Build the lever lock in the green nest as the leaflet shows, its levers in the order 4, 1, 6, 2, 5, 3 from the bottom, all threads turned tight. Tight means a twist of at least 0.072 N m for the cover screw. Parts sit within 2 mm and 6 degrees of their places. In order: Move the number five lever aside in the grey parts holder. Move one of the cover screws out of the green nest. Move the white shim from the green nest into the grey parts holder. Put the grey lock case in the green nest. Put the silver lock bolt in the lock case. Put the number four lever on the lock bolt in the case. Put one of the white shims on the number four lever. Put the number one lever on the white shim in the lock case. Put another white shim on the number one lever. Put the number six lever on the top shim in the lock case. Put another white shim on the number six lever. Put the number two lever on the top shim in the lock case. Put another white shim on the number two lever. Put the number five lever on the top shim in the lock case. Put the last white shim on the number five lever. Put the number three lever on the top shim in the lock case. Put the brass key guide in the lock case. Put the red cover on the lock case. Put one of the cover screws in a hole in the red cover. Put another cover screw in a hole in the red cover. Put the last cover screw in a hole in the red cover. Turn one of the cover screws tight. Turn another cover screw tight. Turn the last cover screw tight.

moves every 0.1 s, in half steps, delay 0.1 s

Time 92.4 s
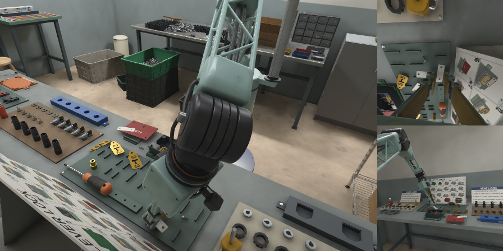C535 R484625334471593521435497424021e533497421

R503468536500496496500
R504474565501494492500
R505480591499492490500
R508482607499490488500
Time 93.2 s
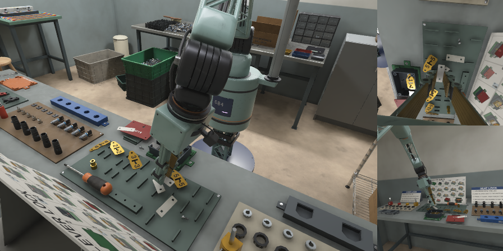C535 R486617369478597514444499417022e531460449

R506486609497496490500
R507488599497498490500
R505492575499498492500
R501500548
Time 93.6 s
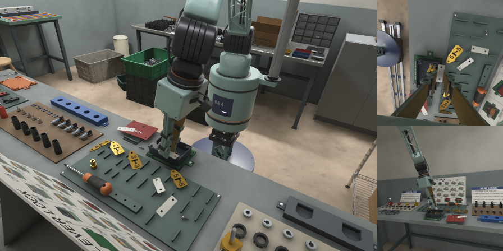C535 R487614392484598508447498415021e529447464

R500512522502500498500
R499516508
R500512500
hold
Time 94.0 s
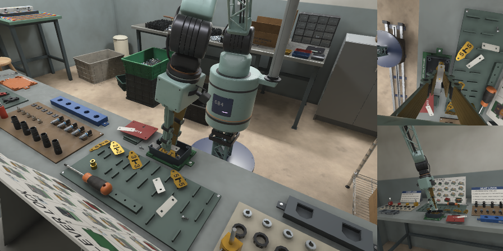C535 R487616396485598509447499415021e528447465

hold
hold
R500504500502500500500
R500510500502500502500
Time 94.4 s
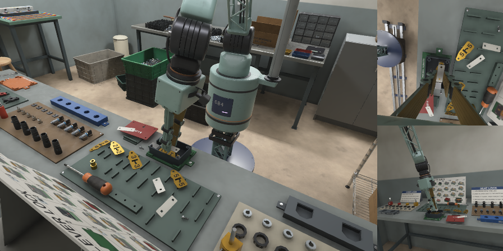C535 R487617396485598509447500415021e528447464

R500514500502500502500
R500512500502500502500
R500512500
R500512500
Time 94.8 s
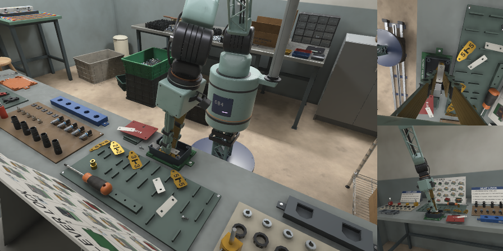C535 R487619396484598510447500415021e528449462

R500512500
R500510500
hold
hold
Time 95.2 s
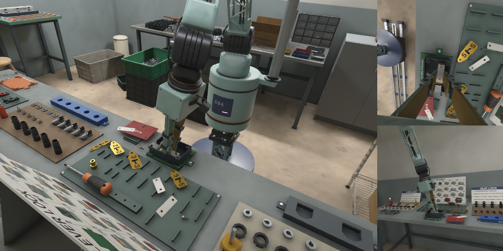C535 R487621396483598510447500415021e528450461

R500500500500500500510
R500500500500500500503
hold
hold
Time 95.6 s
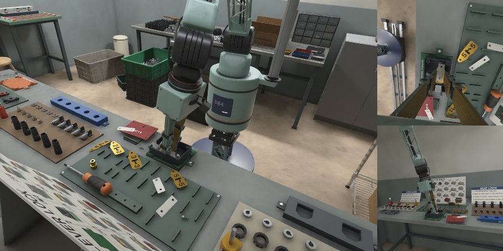C535 R487621396483598510447500415025e528450461

R500502500
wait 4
R498486502
R492472501500502500500
R467468507500504498500
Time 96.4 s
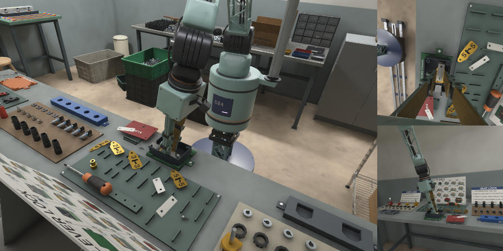C535 R487619396483598510447500415025e528448463

R439480510503506494540
R408490517501510490540
R389496522499512490540
R379502525497512490540
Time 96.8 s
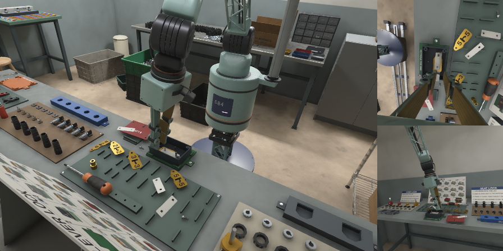C535 R472615399489599511443503418031e516450466

R379502523497510492540
R379500523495510491528
R381502523495510493500
R383502523492508495500
